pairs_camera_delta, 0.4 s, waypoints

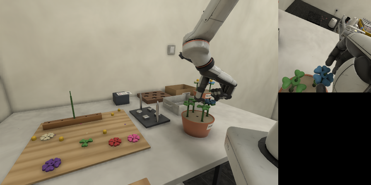R 331 43 601, 2 90 43, 98 -10 16, 32, tips 23 30 158, 23 103 160, 9 62 106, -14 57 93, -30 55 84. Base. Camera 365, -1 -96 -27

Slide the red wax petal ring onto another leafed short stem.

position x=-2 y=-12 z=-4 grip=+1 thumb thumb_x=+0 thumb_y=-1 thumb_z=+0 index index_x=+0 index_y=+0 index_z=+0 middle middle_x=+0 middle_y=+0 middle_z=+0 ring ring_x=+0 ring_y=+0 ring_z=+0 little little_x=+0 little_y=+0 little_z=+0 | base forward=+0 left=+0 turn_left=+0.0
